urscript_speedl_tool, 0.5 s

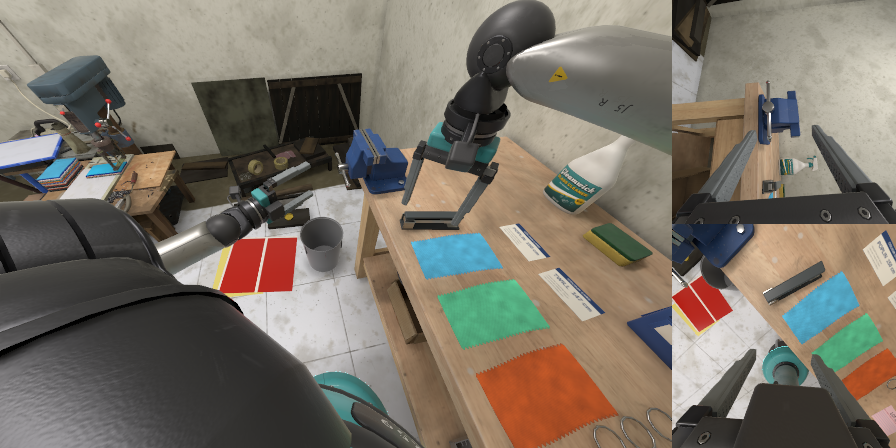R 170 289 276, 0 100 0, 84 0 -55, 80. L -75 372 446, 71 1 70, 1 -100 1, 80. Camera 1259, 0 77 63, 100 0 0

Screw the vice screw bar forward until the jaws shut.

halt
